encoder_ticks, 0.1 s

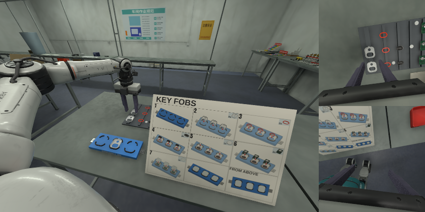R joints 130 51 -88 120 -50 106 -106, 301 -200 1072, 0 0 -100, 0 -100 0, 128. L joints 114 63 -118 79 -78 87 32, 492 458 884, -1 -1 -100, 32 -95 0, 54. Torso joints 277. Base. Camera 145 47 1264, 70 44 -57, 53 -85 0
3532,2633,1052,3408,1477,3250,846,128,3349,2761,705,2944,1166,3035,2411,54,277,0,0,2048

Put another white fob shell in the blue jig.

3532,2633,1052,3407,1478,3250,846,128,3308,2707,715,2836,1178,3018,2356,54,277,0,0,2048
